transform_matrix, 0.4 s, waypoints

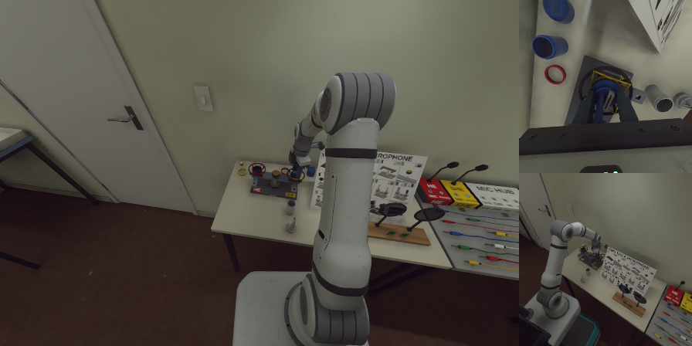R 589 -21 135, 1 0 -100, -97 -26 -1, 31. Base. Camera 5 150 738, 69 0 -72, 1 -100 0
matrix: 0.260 -0.966 0.015 0.589 -0.966 -0.260 0.000 -0.021 0.004 -0.014 -1.000 0.135; gripper: 0.031
base: 0.000 0.000 0.000

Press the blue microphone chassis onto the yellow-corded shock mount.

matrix: 0.259 -0.966 0.007 0.588 -0.966 -0.259 0.000 -0.021 0.002 -0.007 -1.000 0.137; gripper: 0.046
